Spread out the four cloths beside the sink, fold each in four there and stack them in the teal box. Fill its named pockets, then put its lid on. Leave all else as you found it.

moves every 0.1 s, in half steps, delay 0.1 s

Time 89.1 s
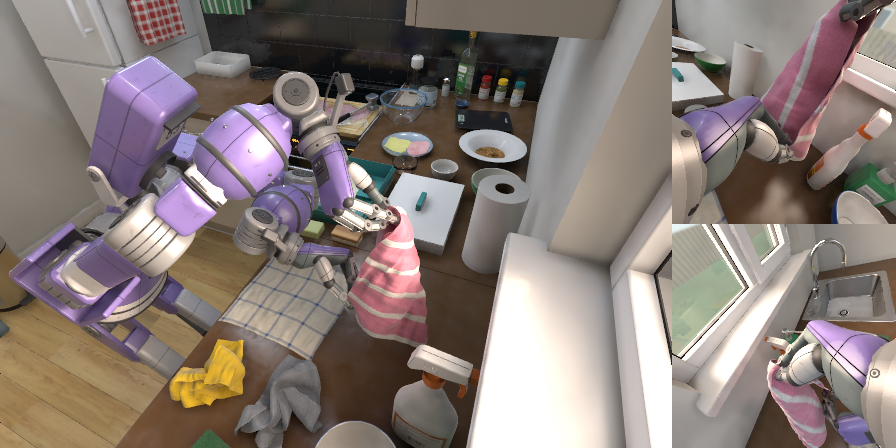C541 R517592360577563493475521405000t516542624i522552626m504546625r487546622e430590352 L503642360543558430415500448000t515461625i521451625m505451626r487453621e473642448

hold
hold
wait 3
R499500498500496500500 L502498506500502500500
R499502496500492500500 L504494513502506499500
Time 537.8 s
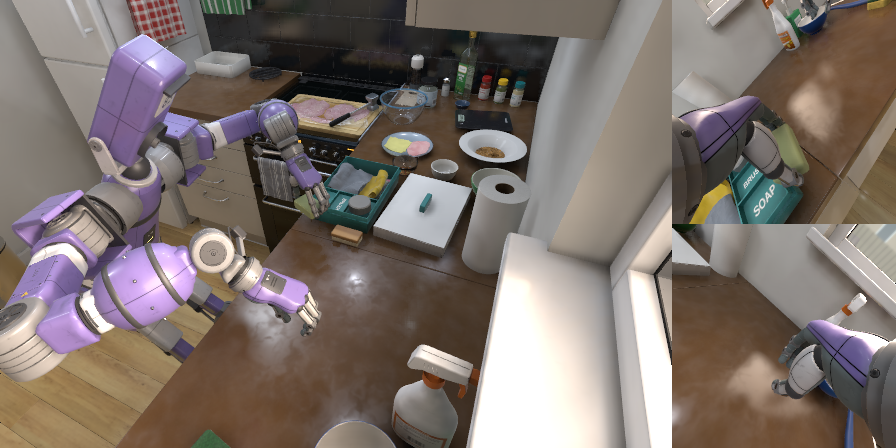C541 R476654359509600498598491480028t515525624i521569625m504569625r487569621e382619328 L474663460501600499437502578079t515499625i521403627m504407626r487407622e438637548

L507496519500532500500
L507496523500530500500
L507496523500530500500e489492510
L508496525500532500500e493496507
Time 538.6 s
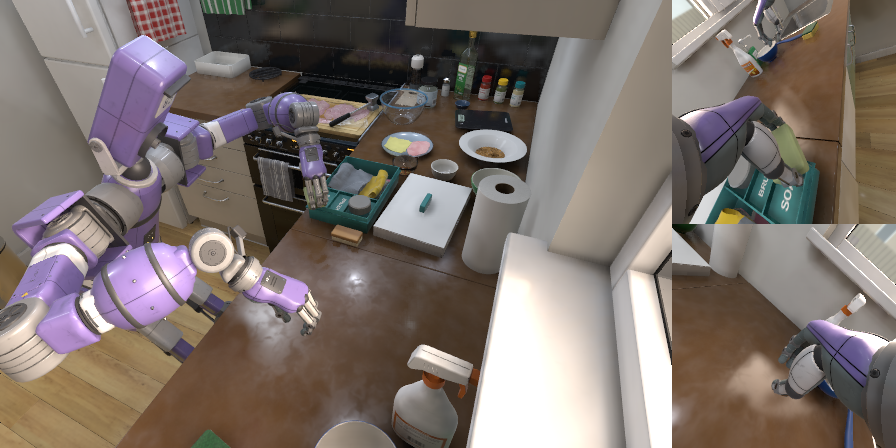C541 R476655359509600498598491480028t515525624i521569625m504569625r487569621e382619328 L478662469500600498480502598079t515499625i521403627m504407626r487407622e434637551

L508498525502532500500
L507500523500532500500
L507498523500530500500
L507500523502530500500
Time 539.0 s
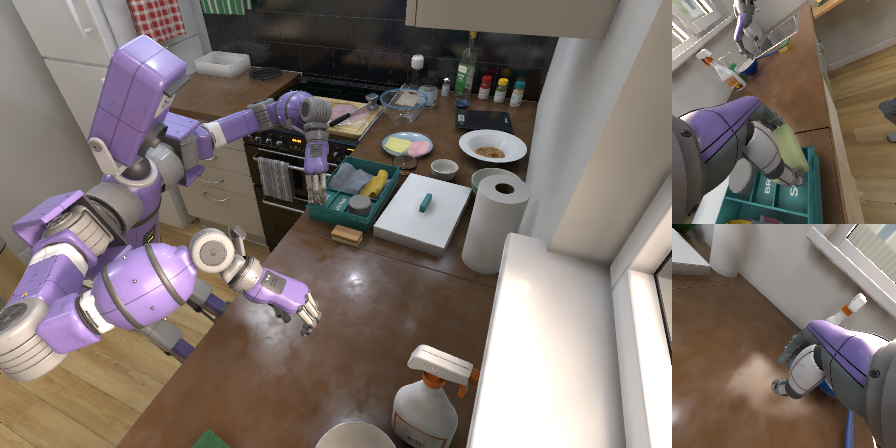C541 R476654359509600498598491480028t515525624i521569625m504569625r487569621e382619328 L479662475500600498503502600079t515499625i521403627m504407626r487407622e435638550

L507502521502532500500
L507504519500532500500
L505506520500530500500
L505508520500528500500
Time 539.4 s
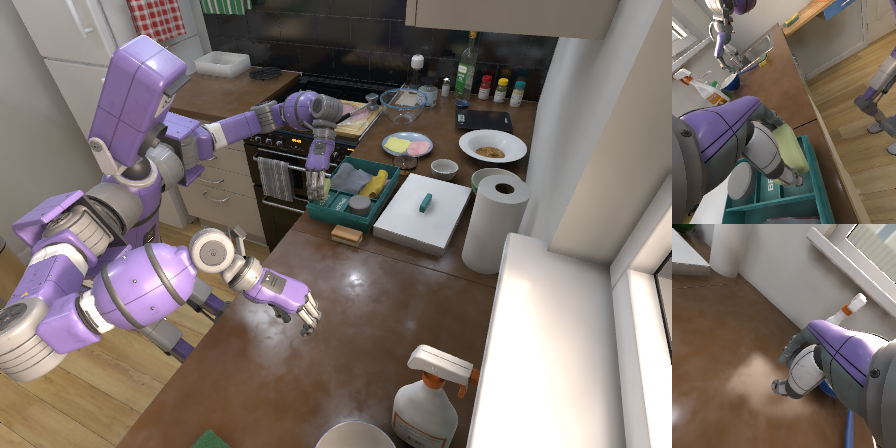C541 R476654359509600498598491480028t515525624i521569625m504569625r487569621e382619328 L481662479500600498527502596079t515499625i521403627m504407626r487407622e438639548

L507508517502526500500
L506508515502524500500
L504506512500520500500
L501504508500514500500
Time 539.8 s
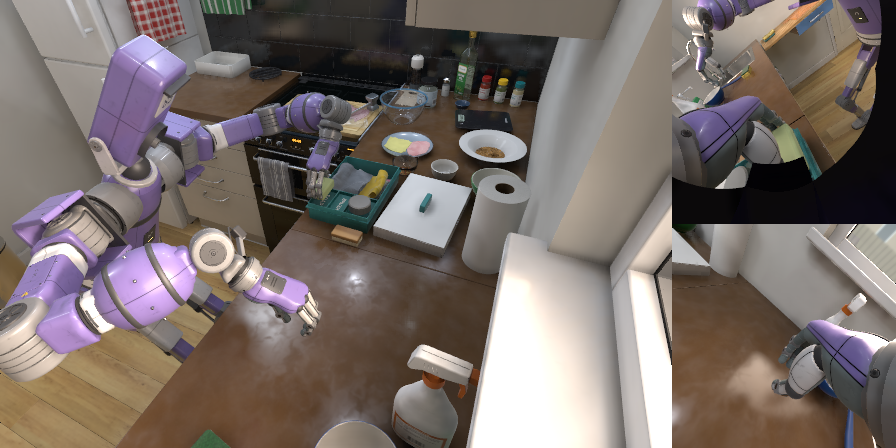C541 R476654359509600498598491480028t515525624i521569625m504569625r487569621e382619328 L482664483500600498544502590079t515499625i521403627m504407626r487407622e441640545

L501504506500508500500
hold
hold
L500498500502500500500
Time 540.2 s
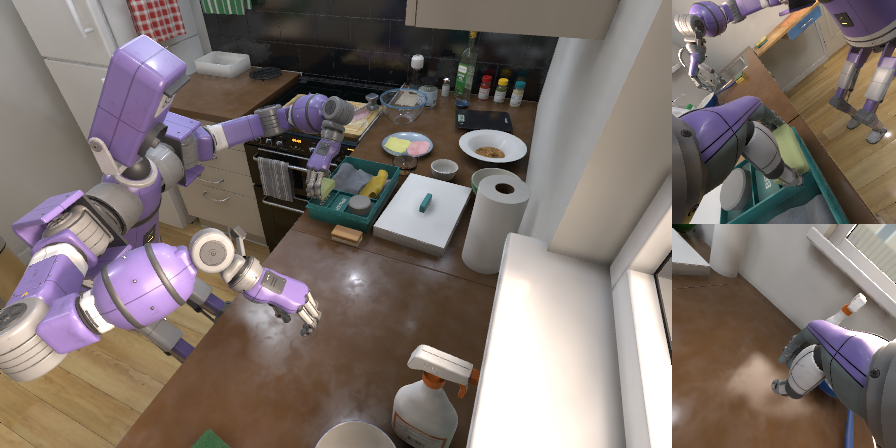C541 R476654359509600498598491480028t515525624i521569625m504569625r487569621e382619328 L482665484499600498549502587079t515499625i521403627m504407626r487407622e442640544

hold
Lt499483500i499503500m501508499r501504500
hold
L502500498
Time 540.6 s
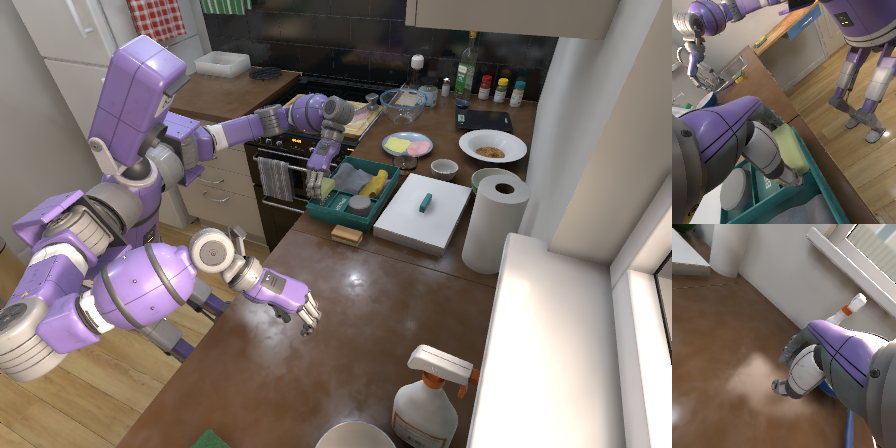C541 R476654359509600498598491480028t515525624i521569625m504569625r487569621e382619328 L482665484499600499549501587078t515499625i521404627m504407626r487407622e442640544

L505500493498496500500
L507500491498494500500
L506500489498494500500
L505502491500494500500
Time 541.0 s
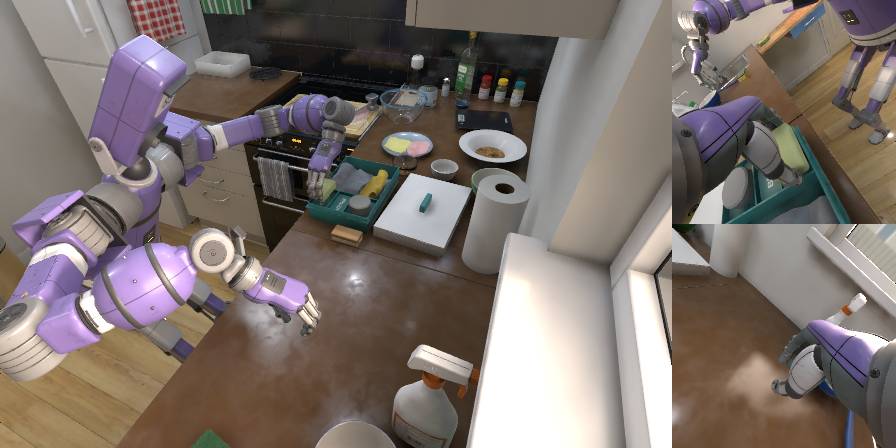C541 R476654359509600498598491480028t515525624i521569625m504569625r487569621e382619328 L483665483499600498547502588078t515498625i520404627m504407625r488407621e442640543

L503502493500496500500
L501504496
L502506498
L500506500
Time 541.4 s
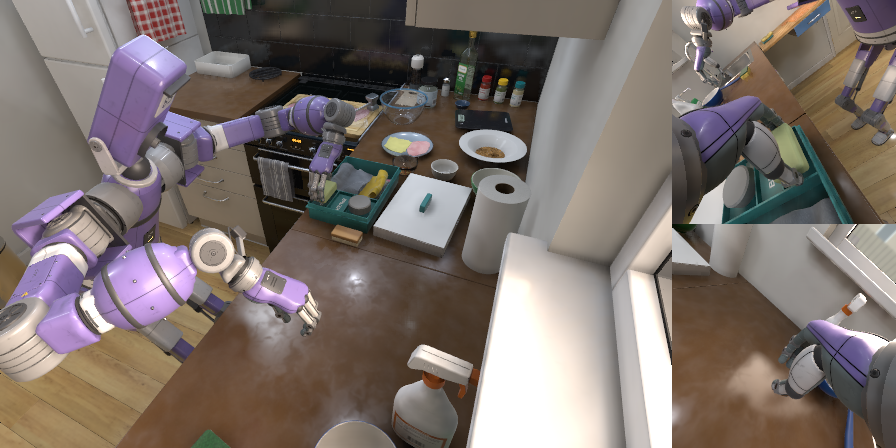C541 R476654359509600498598491480028t515525624i521569625m504569625r487569621e382619328 L484666482499600498545502589078t515498625i520404627m504407625r488407621e443641543

L500504500
hold
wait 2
L500502500
L500504500
